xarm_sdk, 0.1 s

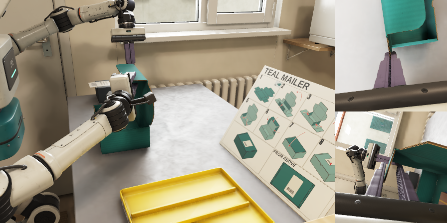R 502 -114 226, 39 92 5, 13 0 -99, 26. L 546 116 192, -1 -31 -95, -100 2 0, 2. Base. Camera 317 -999 500, 30 87 -39, 95 -32 0
right.set_servo_cartesian([502.2, -114.0, 226.3, -87.3, -7.0, -23.3])
right.set_gripper_position(170)
left.set_servo_cartesian([546.5, 115.5, 192.1, 179.7, -18.1, -91.2])
left.set_gripper_position(12)
base.move(0.0, 0.0, 0.0)

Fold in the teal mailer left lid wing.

right.set_servo_cartesian([498.1, -122.6, 231.3, -89.5, -1.3, -23.1])
right.set_gripper_position(237)
left.set_servo_cartesian([546.5, 115.6, 192.1, 179.5, -18.1, -91.1])
left.set_gripper_position(0)
base.move(0.0, -0.1, 0.0)
